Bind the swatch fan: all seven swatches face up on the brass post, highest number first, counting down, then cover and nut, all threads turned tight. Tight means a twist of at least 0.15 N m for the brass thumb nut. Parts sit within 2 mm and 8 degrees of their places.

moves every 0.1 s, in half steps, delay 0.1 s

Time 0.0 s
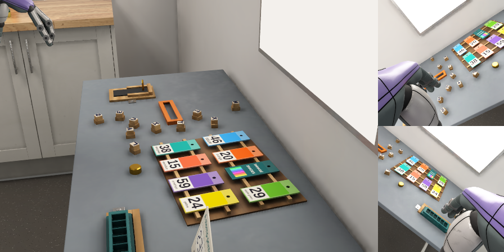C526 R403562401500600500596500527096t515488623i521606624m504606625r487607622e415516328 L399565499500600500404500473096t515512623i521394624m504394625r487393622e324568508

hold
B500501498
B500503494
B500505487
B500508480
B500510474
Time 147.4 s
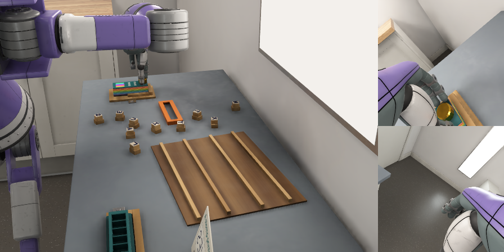C526 R369562410500600500519500402096t515488623i521606624m504606625r487607622e295516404 L455618586501600499520499402032t515477625i524430625m507430626r490459566e483558493

L502500501499424502500
L501500502499422502500
L499500502502420501500
L499498502502420501500
L498498501500432500500
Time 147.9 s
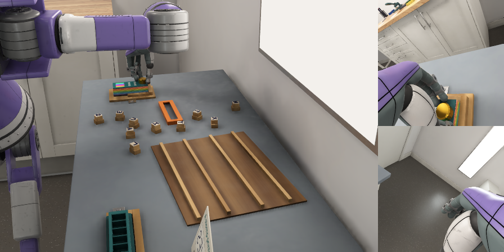C526 R369562410500600500519500402096t515488623i521606624m504606625r487607622e295516404 L456618586501600500580499440032t515477625i524430625m507430626r490460566e482559498

L498500501500448500500
L500500500500472500500
L500500500
L500500500500498500500
hold
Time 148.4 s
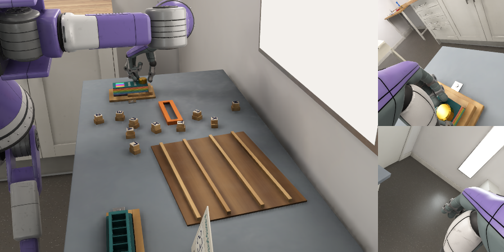C526 R369562410500600500519500402096t515488623i521606624m504606625r487607622e295516404 L455618587500600500595500469032t515477625i524430625m507430626r490460566e482559503

hold
L502502501t500498500i500501500m500502500
L502504501t500494500i500505500m500506500
Lt500494500
L500502500500504500500t500494500i500505500m500506500
L500500500500514500500t500495499i500505500m500501499
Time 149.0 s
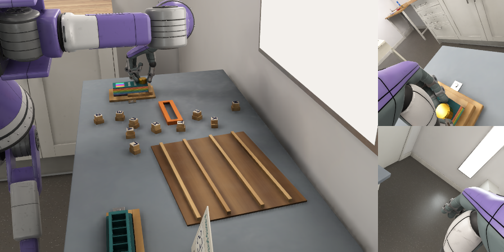C526 R369562410500600500519500402096t515488623i521606624m504606625r487607622e295516404 L455618587500600500595500469024t515472625i524434625m507434626r490460566e482559504

L501500498500528500500t500500499i500505500
L502502499500546500500t500493498i499502499m500505498
L501500498500562500500t501483495i498507497m499510497r500500497
L500500500500572500500t502474491i498510496m499514495
L500500500500578500500t502471489i498513496m499515494r500500497
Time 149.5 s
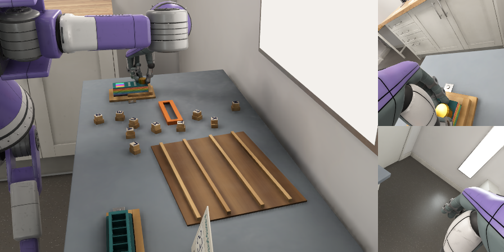C526 R369562410500600500519500402096t515488623i521606624m504606625r487607622e295516404 L456618586500600500575499433019t516470624i524437625m506435625r490460565e483559495

L500500500500580500500r500500497
L498500499502578501500t501473489m500515494r500500497
L498500499502578501500t500473489r500500497
L498500499500576500500r500499497
L499500502500574500500
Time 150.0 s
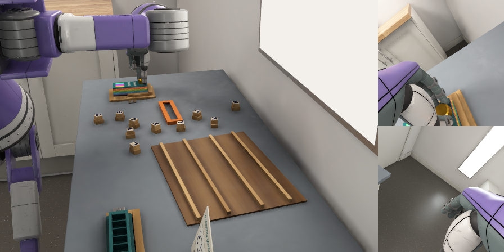C526 R369562410500600500519500402096t515488623i521606624m504606625r487607622e295516404 L456618586500600500510500400017t517469624i524438625m506436625r490459560e483558495

L499500502500558500500r500499497
L499500502500540500500
L499500502500520500500
Lt498473490r500499499
hold
